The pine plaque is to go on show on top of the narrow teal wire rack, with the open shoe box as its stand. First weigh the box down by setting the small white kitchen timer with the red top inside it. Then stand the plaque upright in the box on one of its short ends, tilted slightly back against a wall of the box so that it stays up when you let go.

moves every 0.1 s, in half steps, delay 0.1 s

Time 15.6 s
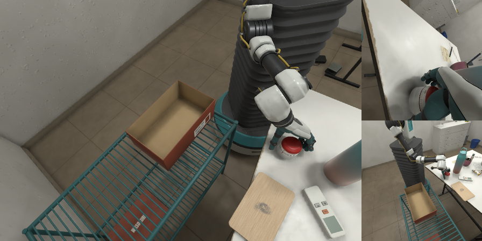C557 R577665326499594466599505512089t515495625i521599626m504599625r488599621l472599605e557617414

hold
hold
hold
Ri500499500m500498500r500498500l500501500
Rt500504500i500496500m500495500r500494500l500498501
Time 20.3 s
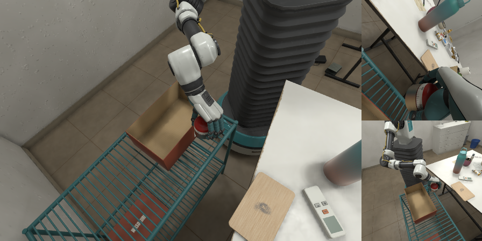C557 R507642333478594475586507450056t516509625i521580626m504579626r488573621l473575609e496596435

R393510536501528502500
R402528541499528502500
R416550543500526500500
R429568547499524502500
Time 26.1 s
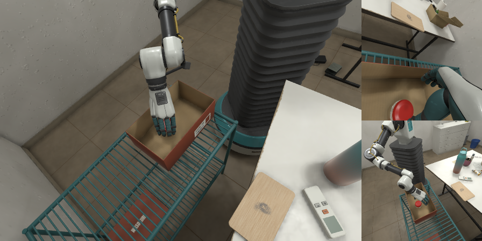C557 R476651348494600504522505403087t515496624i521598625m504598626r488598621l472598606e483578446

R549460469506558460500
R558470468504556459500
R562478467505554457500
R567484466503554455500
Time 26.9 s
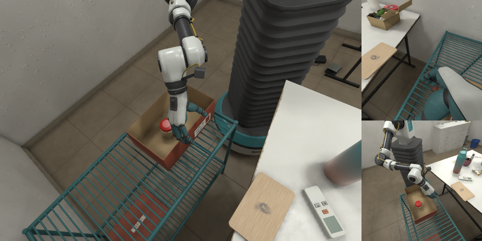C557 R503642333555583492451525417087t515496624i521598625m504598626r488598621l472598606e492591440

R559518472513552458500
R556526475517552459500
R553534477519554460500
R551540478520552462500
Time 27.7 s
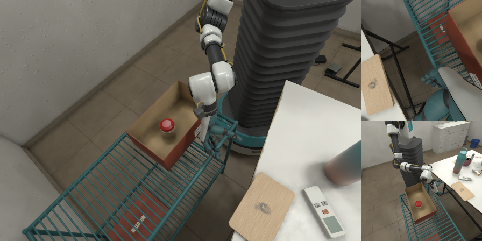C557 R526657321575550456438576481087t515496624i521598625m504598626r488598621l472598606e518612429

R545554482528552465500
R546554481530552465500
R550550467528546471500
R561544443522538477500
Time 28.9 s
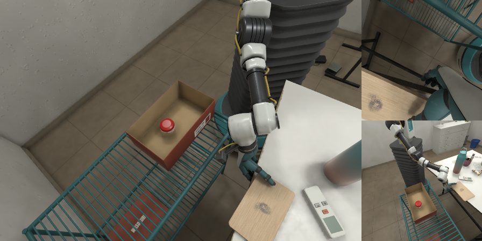C557 R552674299561542433472591531087t515496624i521598625m504598626r488598621l472598606e549606400

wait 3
R501498502
hold
hold
R501496502
hold
hold
R499498502
R499502502
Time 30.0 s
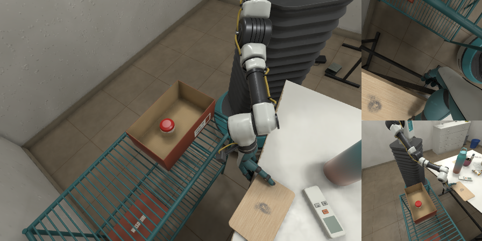C557 R552675299561542433471591531087t515496624i521598625m504598626r488598621l472598606e549606400

R499506502
R501508502
R503506503
R503506503
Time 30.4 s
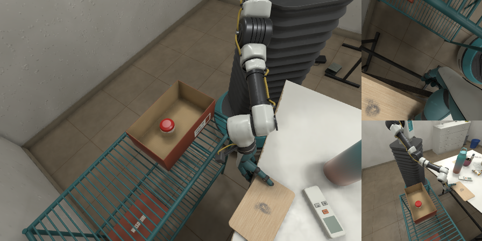C557 R552676299561543433471591532087t515496624i521598625m504598626r488598621l472598606e549605399

R501508502
R501510502
R501510502500500500500t500504501
R503512503t500507502
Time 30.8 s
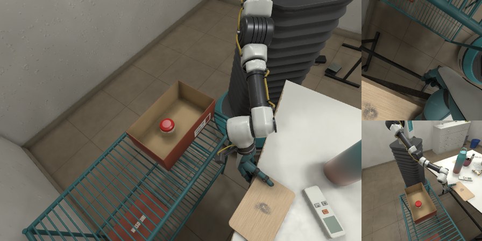C557 R552679299561542433472591531093t515490623i521598625m504598626r488598621l472598606e550604397

R503512503t500510502
R503512505t501513503
R502496501500500500500t501516503
R503496503502500501500t501519504
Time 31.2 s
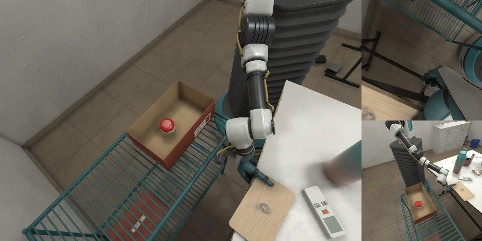C557 R552680299561541432472591530096t514486622i521598625m504598626r488598621l472598606e550603396

Rt502519503
Rt502518503
Rt503519503
Rt503519503
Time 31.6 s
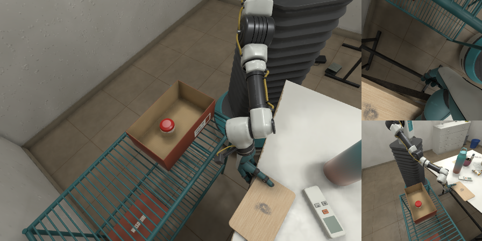C557 R552679299562540432473592529093t514490623i521598625m504598626r488598621l472598606e550603396

Rt503520503
R496504511505500504500t503521503
R490506518t503522503
R482508524t503522503
R472508529t502523503
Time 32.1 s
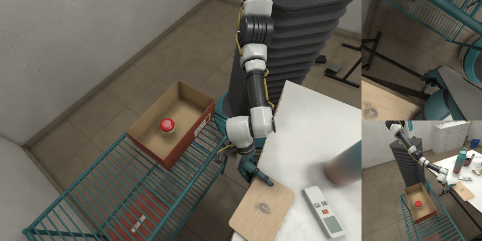C557 R552678299561541432472591530091t515492624i521598625m504598626r488598621l472598606e549605398

R469508532
R469510532t502524502
R474510530
R480510525t501525502
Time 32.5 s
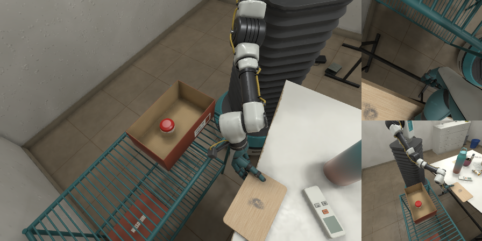C557 R547678303561541432472591530090t516493624i521598625m504598626r488598621l472598606e545608403

R488506517
R498498508t501525502
R503490503
R506484500
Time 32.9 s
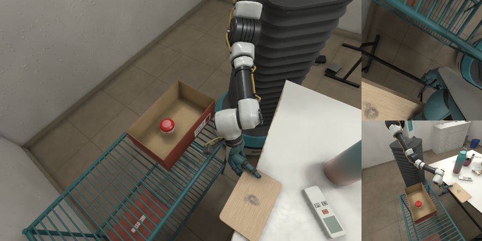C557 R544678306561541432472591530088t516495624i521598625m504598626r488598621l472598606e543610406

R506484500
R506488500t501514500
R503494503t501508500
Rt500503500
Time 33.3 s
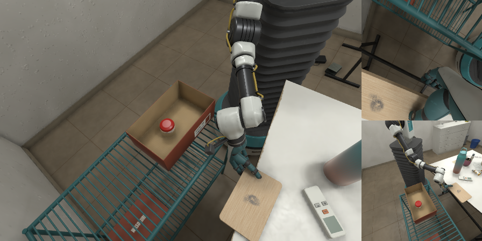C557 R545674305561542433472591531074t516509626i521598625m504598626r488598621l472598606e543610406

Rt500499500
Rt500497500
R501498502500500500500t500498499i500498500m500499500r500497500l500498501
R496496499495502496500t499493499i500495500m500496500r500494500l500496502
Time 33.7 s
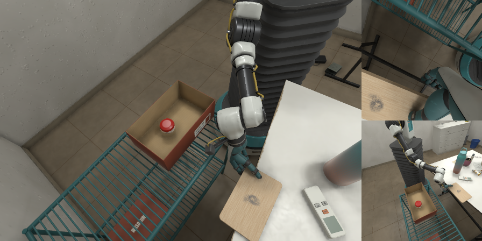C557 R545674305561542433471591531076t516507626i521598625m504598626r488598621l472598606e543610406

R489492495490506493500t499493499
R483492495485510487500t499493499i500495500m500496500r500494500l500496502
R481492492480512483500i500495500m500496500r500494500l500496502
R481490492478514483500i500495500m500496500r500494500l500496502
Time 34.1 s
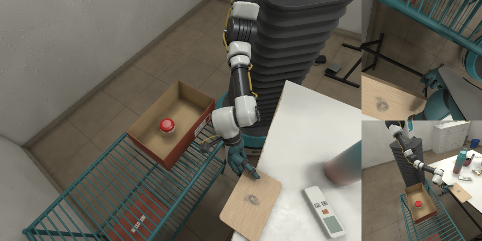C557 R542673303560532427480595525078t515500625i521592625m504594626r488591621l472593608e541611408

R485486495478514483500i500495500m500495500r500494500l500496501
R489482496485508489500i500495500m500495500r500495500l500495501
R492478498493504496500i500495500m500495500r500495500l500495500
R496480499i500495500m500495500r500495500l500495500
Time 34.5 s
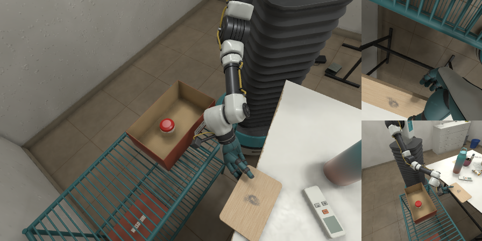C557 R539671301557517419491599514073t515499624i521586625m504589626r488584621l473588609e536612412

Ri500495500m500495500r500495500l500496500
Ri500495500m500495500r500495500l500496500
R502496501i500495500m500495500r500495500l500496500
Ri500495500m500494500r500495500l500496500
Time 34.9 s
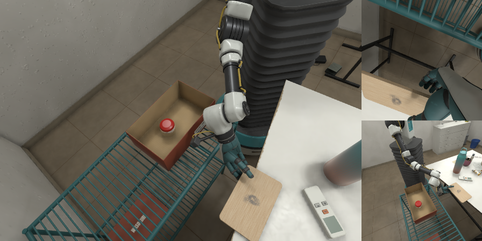C557 R538669301556516419491599513067t515499624i521579625m504582626r488578621l473581609e535612413

Ri500495500m500494500r500495500l500496500
Ri500495500m500494500r500496500l500496500
Ri500495500m500494500r500496500l500496500
Ri500495500m499494500r500496500l500496500
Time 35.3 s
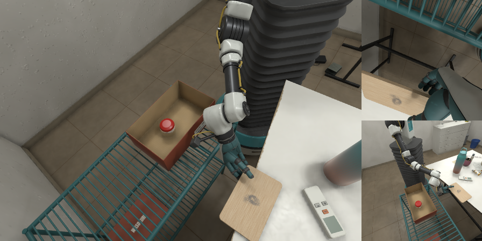C557 R538669301556516419491599513061t515499624i521574625m505575626r488572621l473577609e536612413

Ri500495500m499494500r500496500l500496500
Ri500495500m500494500r500496500l500496500
Ri500495500m500494500r500496500l500496500
Ri500495500m500494499r500496500l499495500
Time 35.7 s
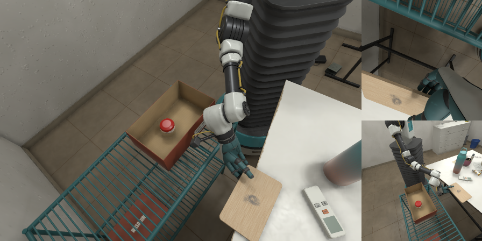C557 R538669301556516419491599513053t515499624i521567625m504567626r488567621l473571609e536612413

Ri500495500m500494499r500496500l499495500
R501496502i500495500m500494500r500496500l500495500
Ri500494500m500495500r500496500l500494500
Ri500494500m500495500r500496500l500494500
